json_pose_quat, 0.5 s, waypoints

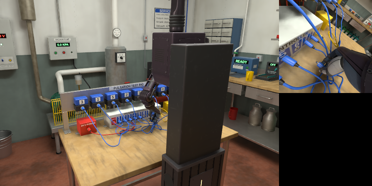R 372 -98 870, 15 13 -98, 1 -99 -13, 8, tips 14 27 106, 17 48 106, 3 46 106, -10 41 102, -23 40 92. Base. Camera -650 575 1414, 83 -47 -28, -49 -87 0
{"arm": {"position": [0.372, -0.098, 0.870], "rotation": [0.068, -0.995, 0.000, -0.077], "gripper": 0.008, "thumb": [0.014, 0.027, 0.106], "index": [0.017, 0.048, 0.106], "middle": [0.003, 0.046, 0.106], "ring": [-0.010, 0.041, 0.102], "little": [-0.023, 0.040, 0.092]}, "base": [0.000, 0.000, 0.000]}

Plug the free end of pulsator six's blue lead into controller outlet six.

{"arm": {"position": [0.378, -0.098, 0.869], "rotation": [0.069, -0.994, 0.000, -0.079], "gripper": 0.000, "thumb": [0.014, 0.045, 0.100], "index": [0.017, 0.037, 0.102], "middle": [0.004, 0.038, 0.102], "ring": [-0.010, 0.040, 0.101]}}
